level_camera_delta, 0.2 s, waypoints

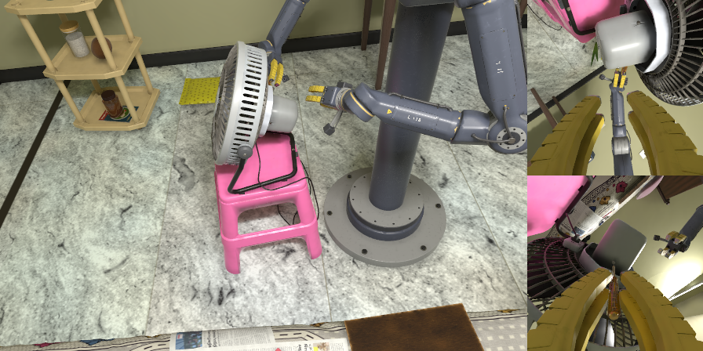R -59 922 1276, 2 2 -100, 72 -70 0, 9. L 92 804 1033, -45 47 76, -82 -55 -15, 35. Camera 1589, -7 74 66, 100 10 0

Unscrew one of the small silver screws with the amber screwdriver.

R502501499500500500491 L500500500500501501499
